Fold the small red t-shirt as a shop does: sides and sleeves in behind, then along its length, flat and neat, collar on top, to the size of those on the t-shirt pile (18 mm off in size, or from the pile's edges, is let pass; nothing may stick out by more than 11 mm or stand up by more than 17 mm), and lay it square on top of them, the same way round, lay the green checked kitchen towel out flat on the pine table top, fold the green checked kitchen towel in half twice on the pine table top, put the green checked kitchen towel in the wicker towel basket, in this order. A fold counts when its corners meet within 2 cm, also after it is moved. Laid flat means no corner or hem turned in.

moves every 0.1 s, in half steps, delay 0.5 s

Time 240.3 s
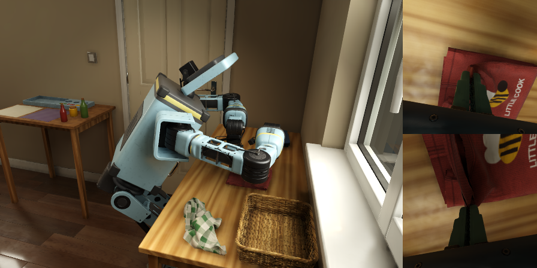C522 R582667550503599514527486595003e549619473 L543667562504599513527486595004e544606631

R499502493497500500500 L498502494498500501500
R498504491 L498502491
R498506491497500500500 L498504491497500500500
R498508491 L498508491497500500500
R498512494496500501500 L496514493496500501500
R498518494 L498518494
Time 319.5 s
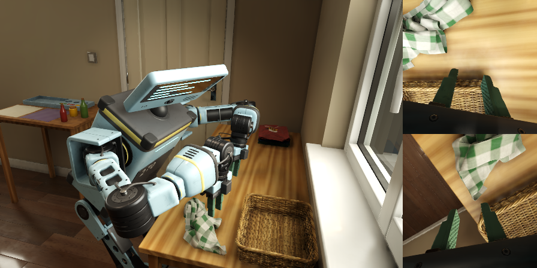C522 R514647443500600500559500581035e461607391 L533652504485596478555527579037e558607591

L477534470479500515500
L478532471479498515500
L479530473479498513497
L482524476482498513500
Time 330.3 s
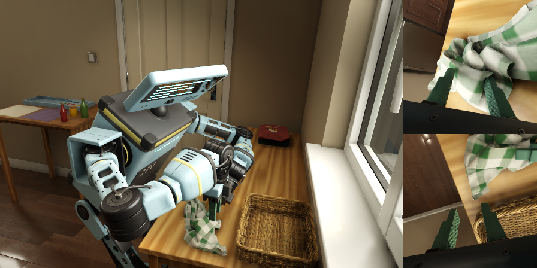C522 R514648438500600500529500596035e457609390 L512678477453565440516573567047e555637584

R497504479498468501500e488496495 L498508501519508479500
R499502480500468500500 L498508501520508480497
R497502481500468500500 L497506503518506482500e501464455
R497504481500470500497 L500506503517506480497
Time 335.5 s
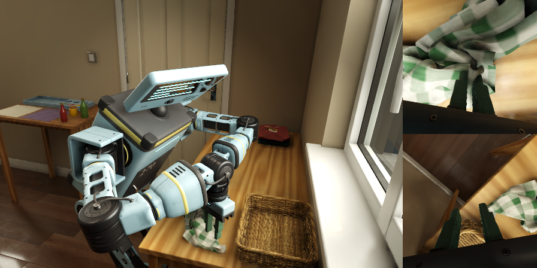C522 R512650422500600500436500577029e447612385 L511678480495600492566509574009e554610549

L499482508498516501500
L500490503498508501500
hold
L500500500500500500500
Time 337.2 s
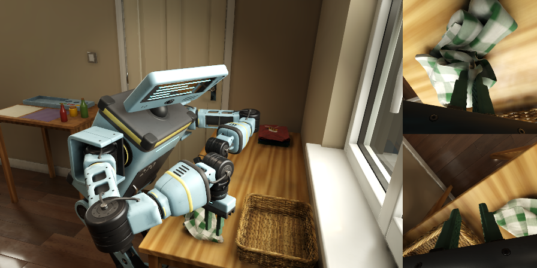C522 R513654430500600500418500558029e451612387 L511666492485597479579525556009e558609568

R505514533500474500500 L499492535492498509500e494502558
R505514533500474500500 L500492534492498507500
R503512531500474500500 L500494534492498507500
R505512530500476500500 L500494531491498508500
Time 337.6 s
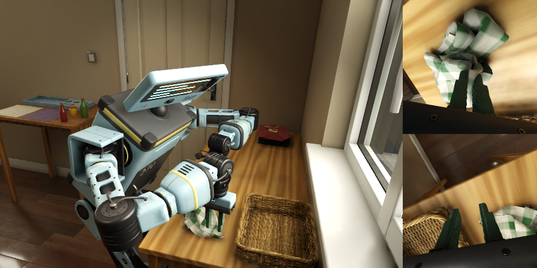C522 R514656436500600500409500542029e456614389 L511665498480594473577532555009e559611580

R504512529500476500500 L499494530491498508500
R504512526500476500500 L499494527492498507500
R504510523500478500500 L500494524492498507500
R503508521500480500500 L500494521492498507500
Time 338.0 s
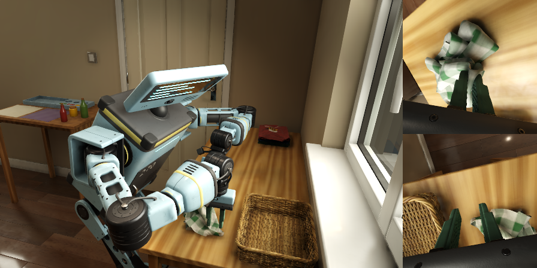C522 R515659443500600500403500523029e461616391 L511664506475591466574540554009e557612594

R502508517500482500500 L499496517492498507500
R501504510500488500500
L500500503
hold
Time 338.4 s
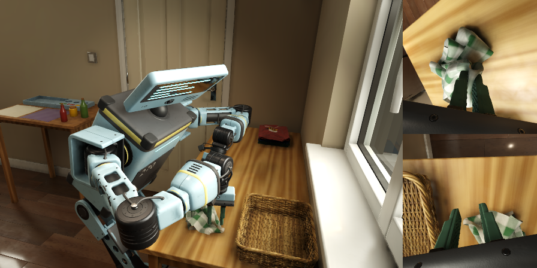C522 R516662449500600500400500505029e465617394 L511662512471587460571547552009e554614606

hold
hold
hold
hold
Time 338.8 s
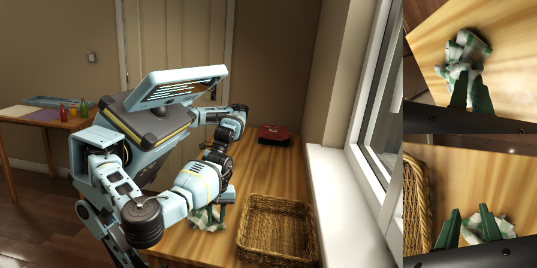C522 R516663452500600500400500496029e467618395 L511662515469585457569551551009e552615611

hold
L501500502
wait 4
R500502500
Re500492500 L500496500
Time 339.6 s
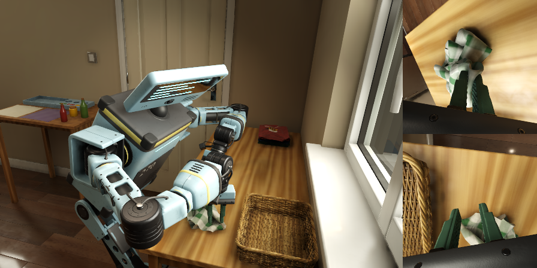C522 R516663452500600500400500496029e467618395 L511662515469585457569551551009e552615611

Re497488500 L500490500e497508500
L502484499e497512503
R500502500501500502500e496492501 L500482500e496502501
R500504500e496490501 L499478498e496494501
Re496486501 L499474498e496490501
Re494484502 L500472500e496486501
Re494482502 L500466500e494482502
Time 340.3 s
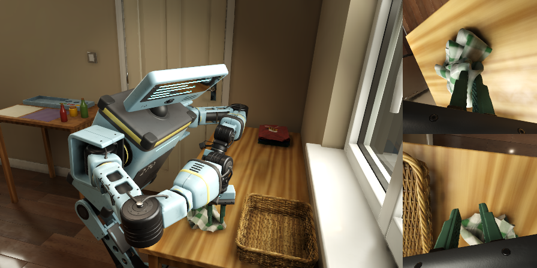C522 R516663452500600500400500496029e466616395 L511660515469585457569551551009e551616611

Re494478505 L500464500499500498500e493478501
Re494476505 L500462500e493474501
R500502500e492476507 L500458500e493472501
R501502502e492476507 L500456500e492470499
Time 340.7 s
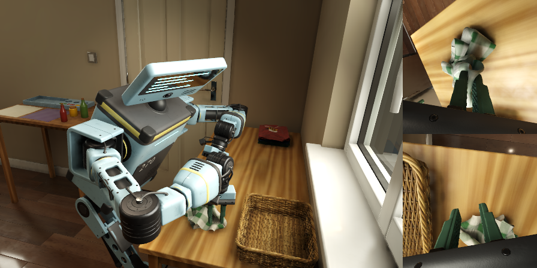C522 R516663452500600500400500496029e465613396 L511654515469585457569551552009e550614611

Re492474509 L500456500e490468501
Re491472511 L500456500e490466501
Re491470511 L500456500e489462502
R498502501e489470512 L500458500e489462502
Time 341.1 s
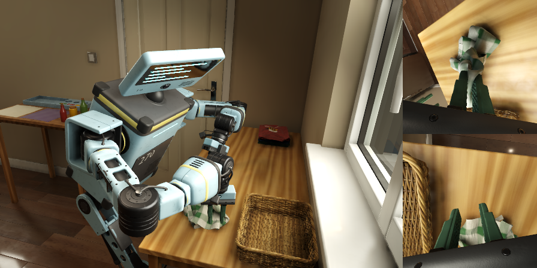C522 R516663452500600500400500496029e464608397 L511646515470585457569551551009e549609612

Re490470513 L500458500e486464502
R501500502e490470516 L500458500e484464503
Re490468519 L500462500e481462503
Re489466520 L499464498499500498500e480462504
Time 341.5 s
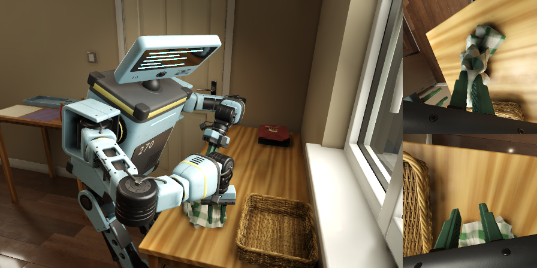C522 R516663452500600500400500496029e462602399 L511636515470585457569551551009e547601612

Re487466522 L499468498e478464505
R498500501e487468525 L500474500e475466505
Re490474522 L501478502e479474503
R500500500e492480518 L500482500501500502500e483484502
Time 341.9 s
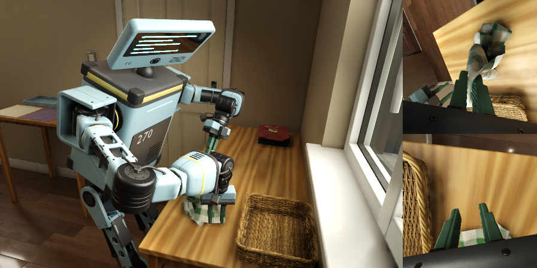C522 R516663452500600500400500496029e460595403 L511626515470585457569551551009e543592613

R500500500e492488512 L498486501e487492498
Re495488510 L500486500e489496499
L500494500e493504498
L500498500501500502500e496506498
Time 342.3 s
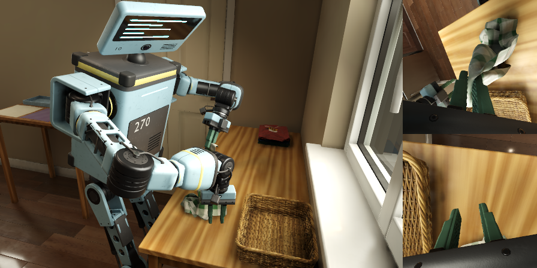C522 R516663452500600500400500496029e458587408 L511619515471585456570551551009e538585614

Le499504498
hold
hold
hold
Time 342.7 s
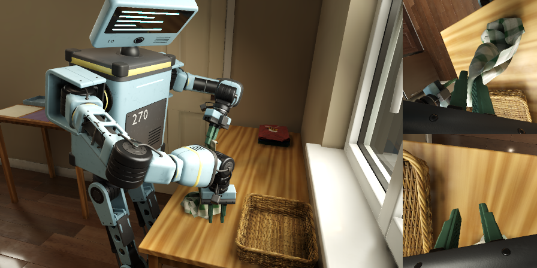C522 R516663452500600500400500496029e457586411 L511617515470585457569551551009e536585613

hold
hold
hold
hold
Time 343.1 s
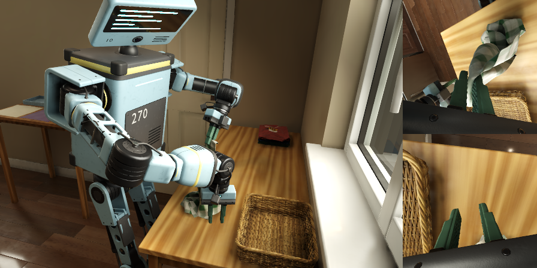C522 R516663452499600500400499496029e457585411 L511617515469585457569551552009e535585613

R498492504509504498503 L503482500498500501500
R496484511517506498505 L505464503
R495480512521506497500 L507454505497500500500
R495478515521506497500 L507450505496500501500
R493474517521508497500 L510444505497500503500
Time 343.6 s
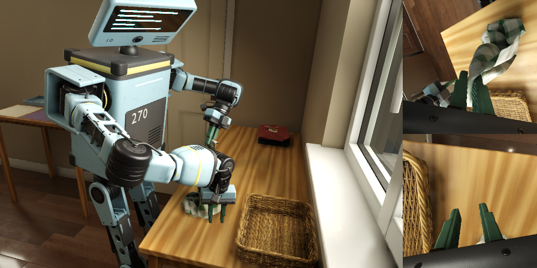C522 R516663452500600500400500496029e457585411 L511617515469585457569551551009e535585613

R494472518523508496504 L512438505497500503500
R494472518524508498500 L510434505497500503500
R493470519524508498500 L510430505
R492468518524508498500 L511428506497500503500
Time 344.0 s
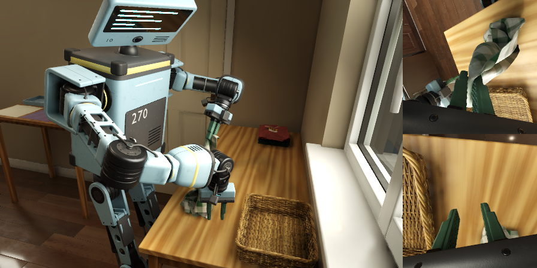C522 R515659454502599514400502501034e452586407 L512608516468584455568553550009e536582614

R491468521526508496504 L511428506497500503500
R493468519526508496500 L511428506497500503500
R493466519526508499500 L512428505497500503500
R492468518526508499500e475500487 L512428505497500503500
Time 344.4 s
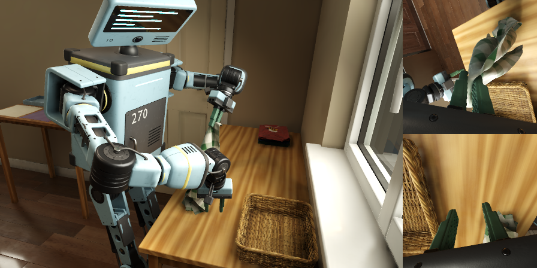C522 R514653459506595531400504508038e446587404 L514593517467582453567555549009e537576614

R492468518524508498504 L511430506497500503500e503464495
R493468519524508498500 L510434505496500501500
R494470518523508496500 L510436505
R495474515523506496500 L508442503497500503500
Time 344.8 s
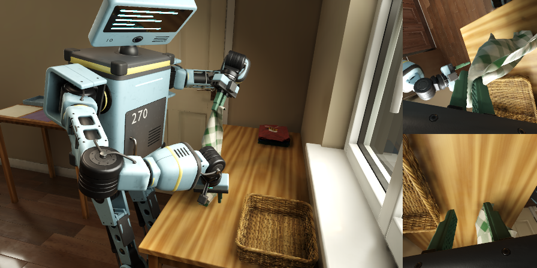C522 R512646463510587549401504515042e440588401 L517577518465580451566558548009e538570613

R495474512521506497504 L508448503
R495478512520506499500 L508456503498500501500
R497482508520506499500 L505462503498500501500
R500488506 L503478503
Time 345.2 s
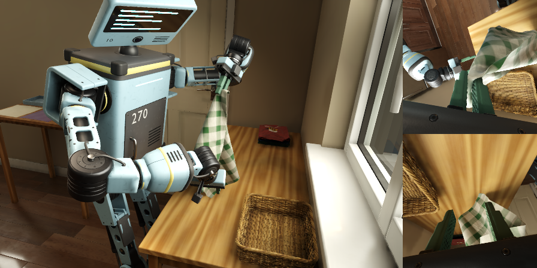C522 R511640467515578561402503521046e435589398 L519564520464578449565560546009e539562611

L500492500
hold
R500500500
hold
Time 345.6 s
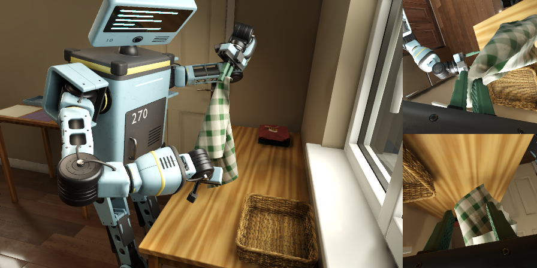C522 R510635469520567572403501526050e430591397 L521553520463577448564562545009e539558609

hold
hold
hold
hold
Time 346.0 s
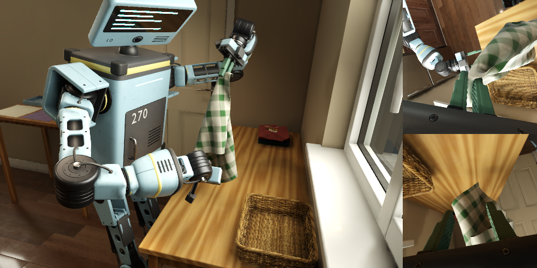C522 R510634470521564574404500527050e430592397 L521551521463577448564562545009e540558608

hold
hold
hold
hold
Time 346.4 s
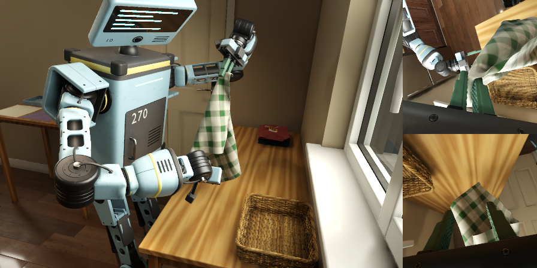C522 R510634470521564574404500527050e429592397 L521551521463577448564562545009e540558608

hold
hold
hold
hold
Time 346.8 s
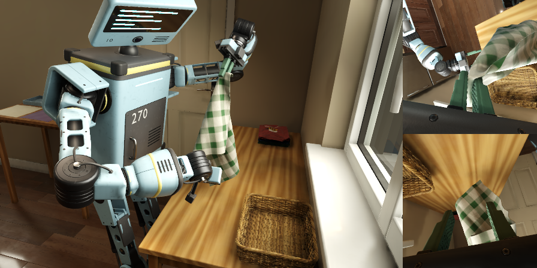C522 R510634470521564574404500527050e429592397 L521551521463577448564562545009e540558608

hold
hold
hold
hold
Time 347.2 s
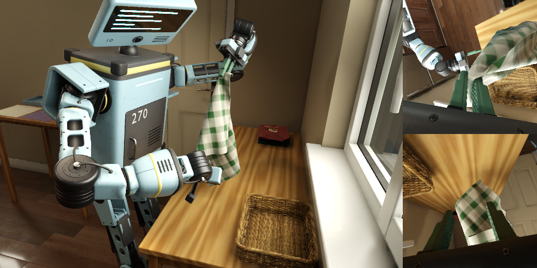C522 R510634470521564574404500527050e429592397 L521551521463577448564562545009e539558608

hold
hold
hold
hold
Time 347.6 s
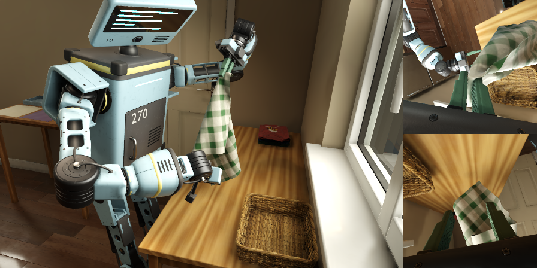C522 R510634470521564574404500527050e429592397 L521551521463577448564562545009e539558608

hold
hold
hold
hold
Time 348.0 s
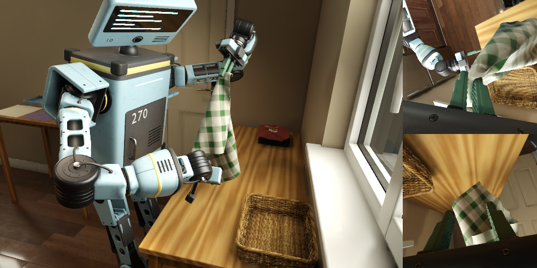C522 R510634470521564574404500527050e429592397 L521551521463577448564562545009e539558608

hold
hold
hold
hold
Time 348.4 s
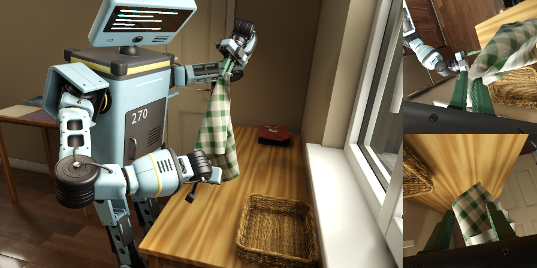C522 R510634470521564574404500527050e429592397 L521551521463577448564562545009e539558608

hold
hold
hold
hold
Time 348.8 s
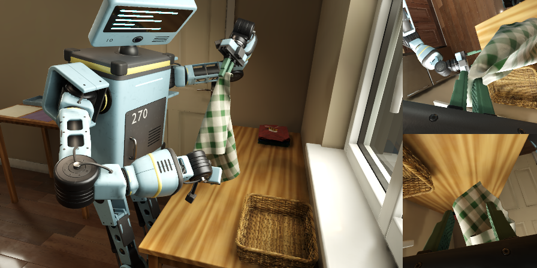C522 R510634470521564574404500527050e429592397 L521551521463577448564562545009e539558608

hold
hold
hold
hold
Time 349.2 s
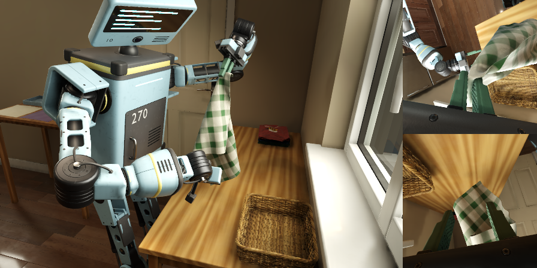C522 R510634470521564574404500527050e429592397 L521551521463577448564562545009e539558608

hold
R498500504504504499500 L501500502498498501500
R497500508506506498500 L501500502498494501500
R496500511507508496500 L503498503500492500500
R495500512507508496503 L504498505500492497500
R495502512507508496500 L505500503500490500500
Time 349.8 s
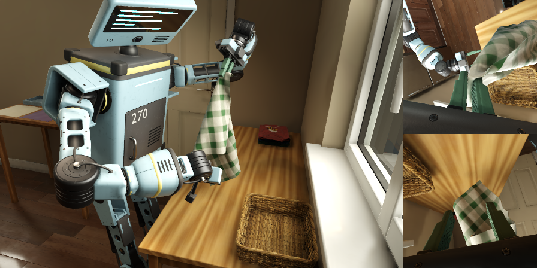C522 R510634470521564574404500527050e429592397 L521551521463577448564562545009e539558608

R493500514507508496500 L505500503500488500500
R493502514509508498500 L508498506500484500500
R495502515509508498500 L508496506500480500500
R493502517507510496500 L509498508500478500500
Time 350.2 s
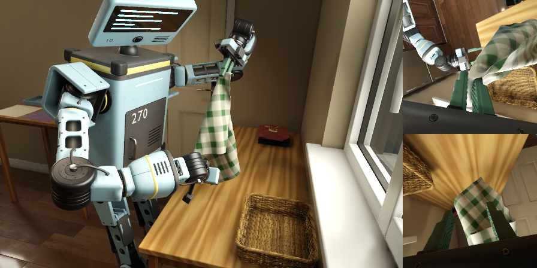C522 R509634472527559576405501533053e426593397 L522551521466577445562562549009e539558610

R492502518509510495500 L512498508500478500500
R492502518509508495500 L512496508500476500500
R493502517509508498500 L512498508500474500500
R496502517509508498500 L513498510500472500500
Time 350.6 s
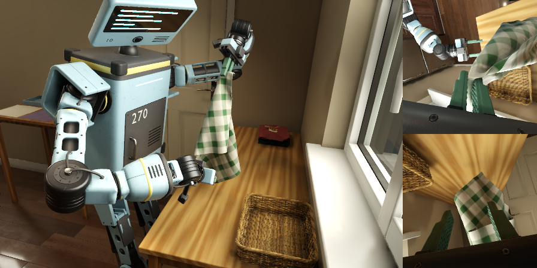C522 R507634476533554577408501539053e423595397 L523551522474577441554562557009e538557614

R496502520507508496503e493504501 L512498511500470500500
R496502520507510496500e494502500 L513496512500470500500
R496500517507508496500 L515494511500470500500
R497504518509508498500 L516496510500468500500
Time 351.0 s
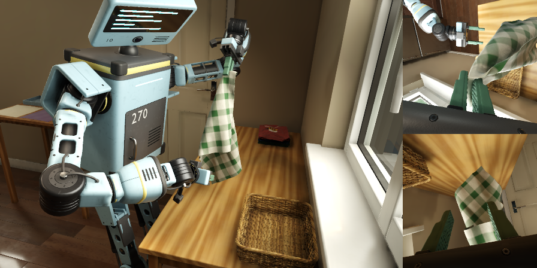C522 R506634479539549578410501544053e420598397 L526550524484577438544562565009e536556618

R500500518507508496500 L513496510499466498500
R500502518507508496500 L515498511500466500500e489484515
R503502519506506498500 L516496513500468500500e489482512
R504502520506506498500 L515496511500468500500
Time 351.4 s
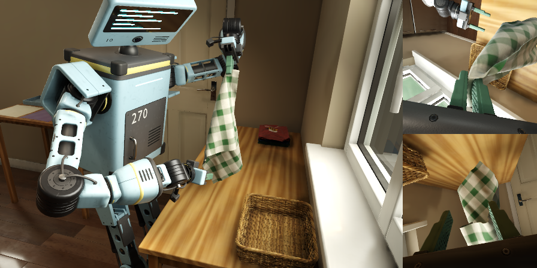C522 R505635483546542578414501551056e418599397 L529550527500577436525562574009e533554623

R505502522506506498500 L515496511500466500500
R505504525506506498500 L518498511502466499500
R507502526505506496500 L515496511502466499500
R508502528505506496500 L515496511500468500500
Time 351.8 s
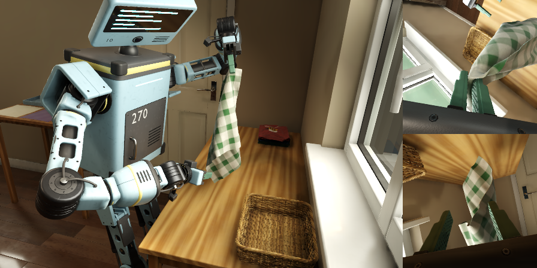C522 R505635487551538577416500555056e418601398 L532549529515576437508562578009e531551626

R508502530505506496500 L515496511500468500500
R509502532505508496500 L515498511500470500500
R510502533505508496500 L512498511500472500500
R512502532505506496500 L511496509500472500500
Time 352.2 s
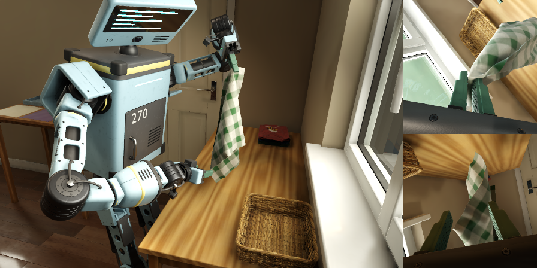C522 R507636493556532576419500559056e421604400 L536548532533576444485562577009e531548626

R512502532505506496503 L512496508502472499500
R512502532505506496500 L512498508502474499500
R510504533503506497500 L512498508500476500500
R510502533503506497500 L509498508500478500500
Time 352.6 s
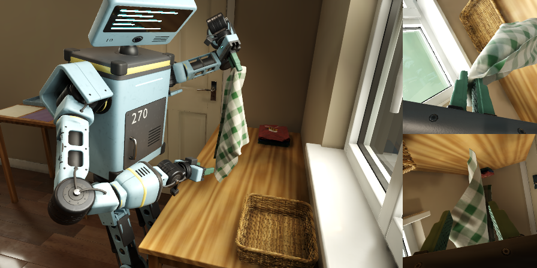C522 R508636500560529575422500563056e420614407 L539548534543576452470562572009e531545624

R509502532505506496500 L509498508500480500500
R509502529503506495500 L508498506500482500500
R509502529505506496500 L507498505500486500500
R509500526503506497500 L505498503500490500500
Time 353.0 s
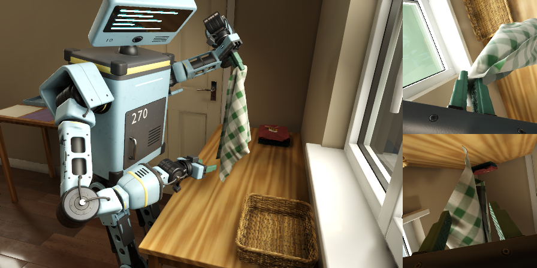C522 R511637507564525573424500566059e420624416 L541547536552576462456562565009e532542621

R508502525503506497500 L503500503500492500500e497490500
R507502520505504496500 L501500502500494500500e494486502
R504500517503504497500 L501498502500494500500e494486502
R503498510 L501498502
